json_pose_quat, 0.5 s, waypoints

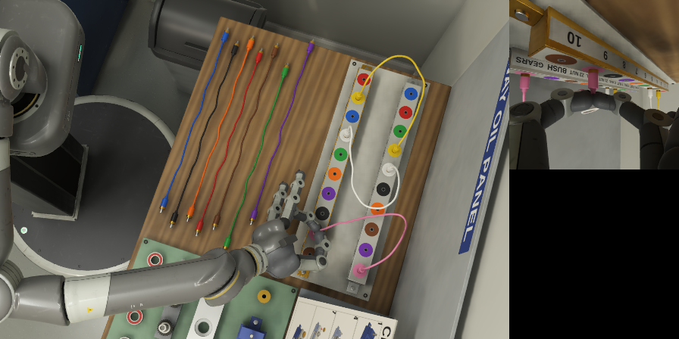R 661 -166 62, 69 46 -56, -55 83 0, 0, tips 0 -13 158, 30 117 163, 0 7 160, -30 115 165. Base. Camera 543 -364 1408, -2 23 -97, 99 10 0
{"arm": {"position": [0.661, -0.166, 0.062], "rotation": [0.450, -0.253, 0.845, 0.137], "gripper": 0.000, "thumb": [0.000, -0.013, 0.158], "index": [0.030, 0.117, 0.163], "middle": [0.000, 0.007, 0.160], "ring": [-0.030, 0.115, 0.165]}, "base": [0.000, 0.000, 0.000]}

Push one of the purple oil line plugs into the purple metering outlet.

{"arm": {"position": [0.661, -0.166, 0.049], "thumb": [0.000, -0.009, 0.156], "index": [0.030, 0.109, 0.169], "middle": [0.000, 0.000, 0.156], "ring": [-0.030, 0.110, 0.168]}}
